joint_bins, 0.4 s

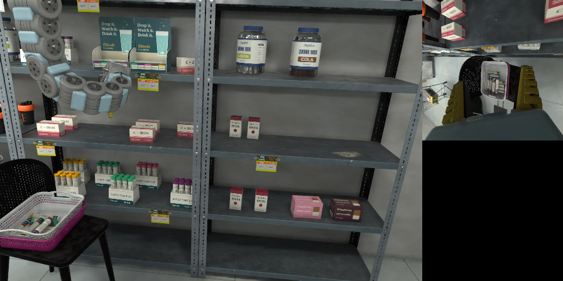R joints -30 3 32 34 -84 28 13, 360 322 1090, -19 54 -82, 86 -31 -40, 92. Torso joints 477. Base. Camera -8 -1254 1473, 53 79 -32, 84 -55 4

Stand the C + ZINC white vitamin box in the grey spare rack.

166 136 118 130 136 133 141 255 129 128 128 128
